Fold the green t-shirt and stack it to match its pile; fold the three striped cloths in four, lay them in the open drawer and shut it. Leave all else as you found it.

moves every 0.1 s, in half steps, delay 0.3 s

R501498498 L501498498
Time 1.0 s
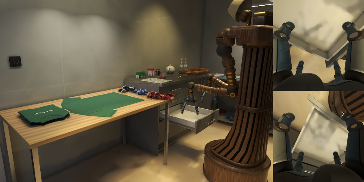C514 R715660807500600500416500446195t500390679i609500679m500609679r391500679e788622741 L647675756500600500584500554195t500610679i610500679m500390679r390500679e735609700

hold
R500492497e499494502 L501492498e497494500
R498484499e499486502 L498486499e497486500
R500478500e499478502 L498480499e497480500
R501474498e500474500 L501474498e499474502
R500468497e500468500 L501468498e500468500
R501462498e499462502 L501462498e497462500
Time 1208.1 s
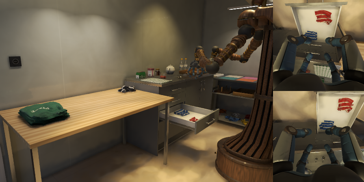C514 R723580839481598506402482498072t500455679i546500679m500546679r454500678e834539853 L657579760500597524501524403072t500546679i546500679m500454679r454500679e657545645

R497496493 B500530500
B500536500
B500541500
B500547500
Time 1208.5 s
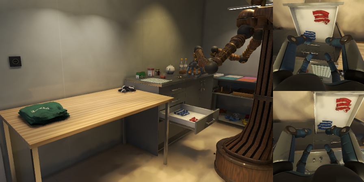C514 R718580834481598506402481498072t500455679i546500679m500546679r454500678e830539848 L653579756499597524501524403072t500546679i546500679m500454679r454500679e652545640

B500551501
B500555501
B500559500
B500562500
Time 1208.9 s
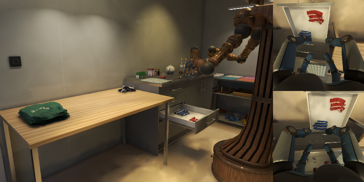C514 R704580819481598506402481498072t500455679i546500679m500546679r454500678e817539835 L638579740499597524501524403072t500546679i546500679m500454679r454500679e640545627

B500564500
B500565501
B500566500
B499566500
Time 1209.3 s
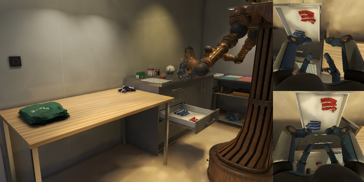C514 R684580799481598506402482498072t500455679i546500679m500546679r454500678e799539816 L619579721499597524501524403072t500546679i546500679m500454679r454500679e621545608

B499566500
B500564501
B500562501
B500559500
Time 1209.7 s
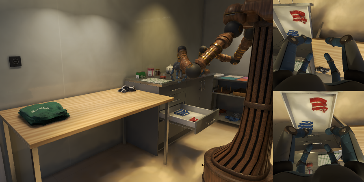C514 R664580778482598506402482498072t500455679i546500679m500546679r454500678e778539795 L598579699500597524501524403072t500546679i546500679m500454679r454500679e601545586

B500556500
L504498501 B500552500
B500548500
B500542500
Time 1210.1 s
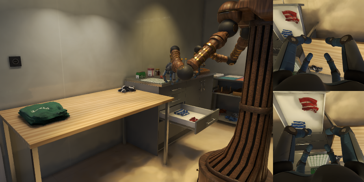C514 R644580758482598506402482498072t500455679i546500679m500546679r454500678e758539775 L579579679500597524501524403072t500546679i546500679m500454679r454500679e582545566

B500537501
B500531501
B500525500
B500518500
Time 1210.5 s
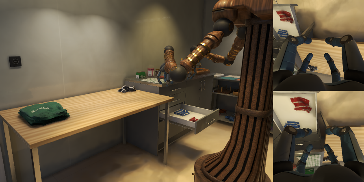C514 R631579744482598506402482498072t500455679i546500679m500546679r454500678e743539759 L566579666500597524502524403072t500546679i546500679m500454679r454500679e567545550

B500511500
B500505500
B503503500
B509506500
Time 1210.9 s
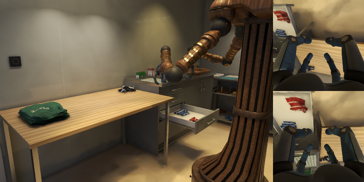C514 R623580735482598506402482497072t500455679i546500679m500546679r454500678e735539751 L557579657500597524502524403072t500546679i546500679m500454679r454500679e559545542

B515512500
B521518500
B528522500
B533526500
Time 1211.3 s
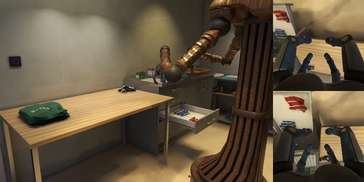C514 R621579736481598506402481497072t500455679i546500679m500546679r454500678e732539750 L556579657499597524502524403072t500546679i546500679m500454679r454500679e556545541

B537530500
B541533499
B545536499
B547538500
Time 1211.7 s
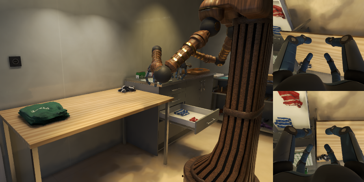C514 R603580737481598506402482497072t500455679i546500679m500546679r454500678e717539752 L537579659499597524502524403072t500546679i546500679m500454679r454500679e541545543

B548539500
B549539500
B549539500
B548538500
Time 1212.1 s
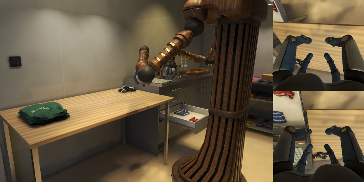C514 R577580740481598506402482498072t500455679i546500679m500546679r454500678e692539754 L512579661499597524502524403072t500546679i546500679m500454679r454500679e515545545

B546537500
B544535500
B540532500
B536529500
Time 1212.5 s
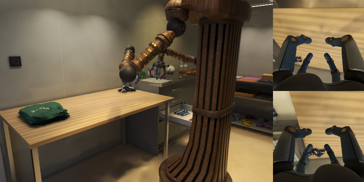C514 R552580742482598506402482498072t500455679i546500679m500546679r454500678e664539756 L487579663500597524502524403072t500546679i546500679m500454679r454500679e488545548

B531525500
B525520500
B519516500
B514511500
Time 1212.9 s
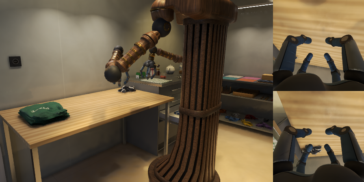C514 R527580744482598506402482498072t500455679i546500679m500546679r454500678e641539759 L461579666500597524502524403072t500546679i546500679m500454679r454500679e464545550

B507505500
hold
hold
hold
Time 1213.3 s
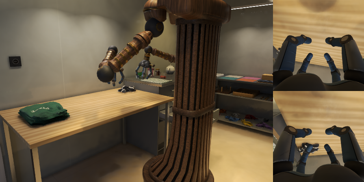C514 R517580745482598506402482498072t500455679i546500679m500546679r454500678e629539760 L452579666500597524502524403072t500546679i546500679m500454679r454500679e452545551

hold
hold
hold
hold
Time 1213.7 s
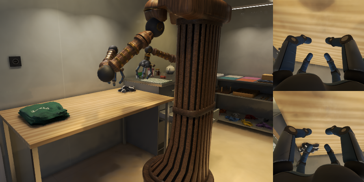C514 R518579745481598506402481498072t500455679i546500679m500546679r454500678e629539760 L452579667499597524501524403072t500546679i546500679m500454679r454500679e452545551

hold
hold
R479512519500500497500t500499500
R454526541i501500500m500501500
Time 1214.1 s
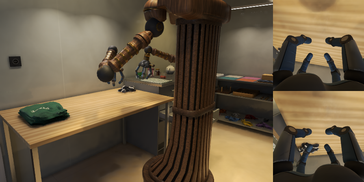C514 R517580745482598506402482498072t500455679i546500679m500546679r454500678e629539760 L451579667500597524502524403072t500546679i546500679m500454679r454500679e452545551

R444532548500500497500t500499500
R446530548501500496500t500499500r499500500
R448528546i501500500
R449528547501502498500t500499500i501500500m500501500e447484512
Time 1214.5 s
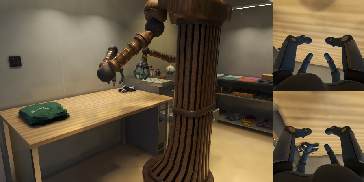C514 R510584751483598505401484498073t500454679i546500679m500546679r454500678e624538761 L452579667499597524502524403072t500546679i546500679m500454679r454500679e452545551

R449530547502502497500t500499500r499500500
R448528549502500497500t500499500i501500500m500501500r499500500
R446528548501500498500t500499500
R448530549501500498500t500499500i501500500m500501500r499500500
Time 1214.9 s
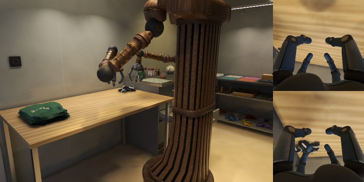C514 R498591762487599505401487498075t500453679i547500679m500547679r453500679e612535763 L452579667499597524502524403072t500546679i546500679m500454679r454500679e452545551

R448530549502500497500i501500500e434478503
R448528549502500497500t500499500i501500500m500501500r499500500e430476499
R446526548501502498500i501500500r499500500e429480494
R446528548501502498500t500499500i501500500m500501500r499500500e426480490
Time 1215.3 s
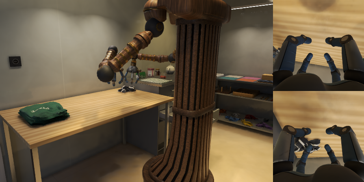C514 R486598772491599505400491498077t500452679i548500679m500548679r452500679e599532764 L452579667499597524502524403072t500546679i546500679m500454679r454500679e452545551

R449530547502500497500i501500500r499500500e420478485
R453526545e421478483
R470514528503500500500
hold
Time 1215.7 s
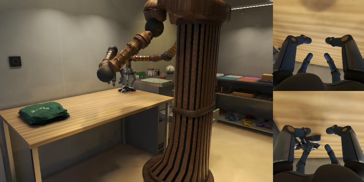C514 R474605783494600504400494499079t500451679i549500679m500549679r451500679e583527763 L452579667499597524502524403072t500546679i546500679m500454679r454500679e452545551

hold
hold
hold
hold
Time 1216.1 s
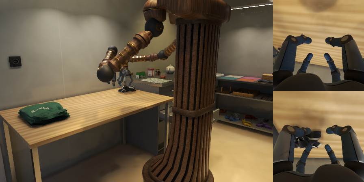C514 R468608788496600505400496498079t500451679i549500679m500549679r451500679e573524761 L451579667500597524502524403072t500546679i546500679m500454679r454500679e452545551

R498516506498500499500t500502499i497500499m500497499r503500499
R497534515495500497500t500506499i491500498m500491498r508500498
R497540518495500497500t500501500i499500500m500498500r501500500
R496538517497500498500t500507498i490500497m500489497r510500497
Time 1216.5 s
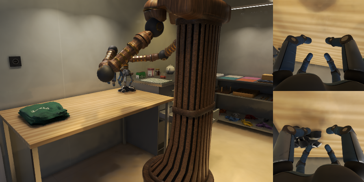C514 R468608788495600505400495498079t500451679i549500679m500549679r451500679e573524761 L452579667500597524502524403072t500546679i546500679m500454679r454500679e452545551

R496538517498500496500t500500501i501500501m500501501r499500501
R496536517498500496500t500504499i494500499m500494498r505500499
R499528509t500510497i485500496m500485495r514500496
R503520502t500499501i502500501m500503501r498500501
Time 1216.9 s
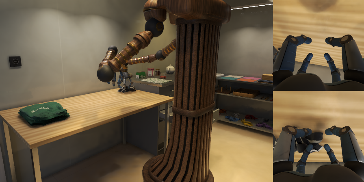C514 R467617792498600501400498498070t500454678i544500678m500544678r455500678e566524757 L451579667500597524502524403072t500546679i546500679m500454679r454500679e452545551

R506518499
R506518499
R503518500
R501516498
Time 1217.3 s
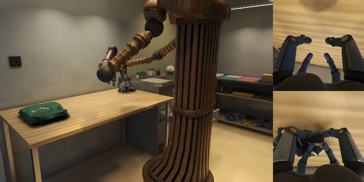C514 R466624794500600500400500498057t500460677i537500676m500536676r463500676e558524752 L451579667500597524502524403072t500546679i546500679m500454679r454500679e452545551

R502508497
hold
hold
hold
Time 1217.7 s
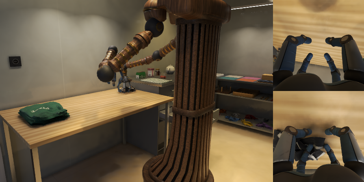C514 R466628794500600500400500498069t500455679i544500678m500544679r456500678e556525750 L452579667500597524502524403072t500546679i546500679m500454679r454500679e452545551

hold
R506498499
R506496499
hold
hold
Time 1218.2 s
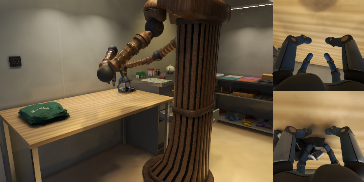C514 R466629794500600500400500498069t500455679i544500678m500544679r456500678e556525750 L452579667500597524502524403072t500546679i546500679m500454679r454500679e452545551

hold
Rt500506500i495500500m500495500r504500500
Rt500511500i490500500m500489500r510500500
Rt500511500i490500500r511500500
Rt500507497i489500496m500489496r511500496
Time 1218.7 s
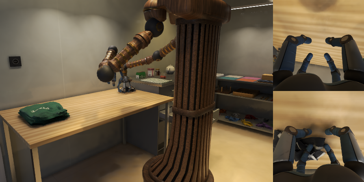C514 R466628794500600500400500498069t500455679i544500678m500544679r456500678e557526750 L451579667500597524502524403072t500546679i546500679m500454679r454500679e452545551

Rt500502500i499500500m500499500r501500500
Rt500501500i499500500m500498500r501500500
Rt500511496i486500495m500486495r514500495
Rt500500501i501500501m500500501r499500501
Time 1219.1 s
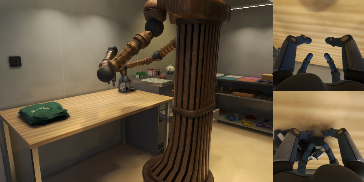C514 R466628794500600500400500498047t500467678i534500678m500534678r466500678e557525750 L451579667500597524502524403072t500546679i546500679m500454679r454500679e452545551

Rt500502499i498500499m500497499r502500499
Rt500494503i507500504m500508504r493500504
Rt500503501i498500502m500499502r501500502
Rt500508501i492500502m500492502r508500502
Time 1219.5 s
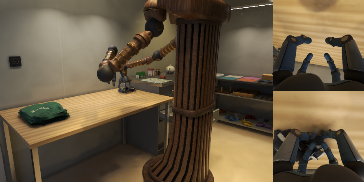C514 R466628794500600500400500498032t500473676i526500675m500525675r474500675e557525750 L451579667500597524502524403072t500546679i546500679m500454679r454500679e452545551

Rt500507500i493500500m500493500r507500500
Rt500508497i488500495m500487495r512500495
Rt500501501i498500500m500497500r502500500
Rt500503499i495500498m500495498r504500498
